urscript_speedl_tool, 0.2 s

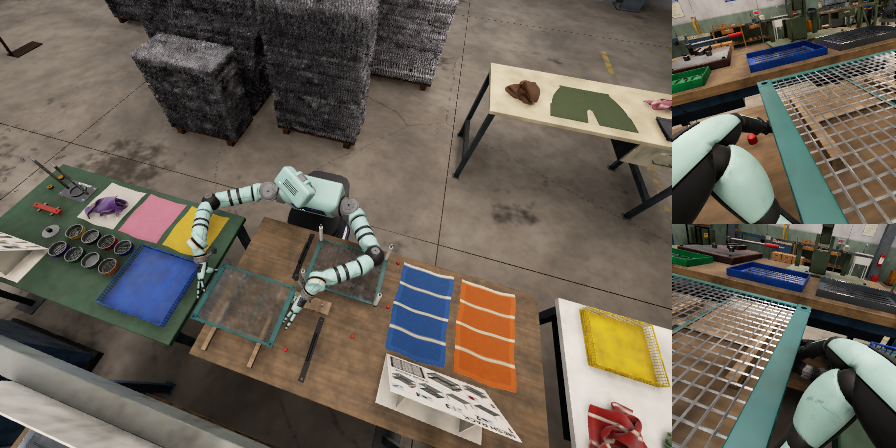R -540 1244 446, 52 82 -25, -40 -2 -92, 81, tips 3 -22 97, 17 102 98, 4 132 83. L -183 1245 331, -56 82 10, 21 3 98, 81, tips 8 22 97, 19 -105 96, 4 -129 85. Base. Camera 2125, 2 85 53, 100 -2 0

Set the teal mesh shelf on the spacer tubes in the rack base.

speedl(in_tool([0.053, -0.006, -0.078, -0.03, -0.02, -0.03]), a=5) # right
rq_move(0) # right
set_thumb([0.000, 0.000, 0.000]) # right
set_index([0.000, 0.000, 0.000]) # right
set_middle([0.000, 0.000, 0.000]) # right
speedl(in_tool([0.054, 0.005, -0.080, 0.00, 0.00, 0.00]), a=5) # left
rq_move(0) # left
set_thumb([0.000, 0.000, 0.000]) # left
set_index([0.000, 0.000, 0.000]) # left
set_middle([0.000, 0.000, 0.000]) # left
set_base([0.000, 0.000, 0.00])
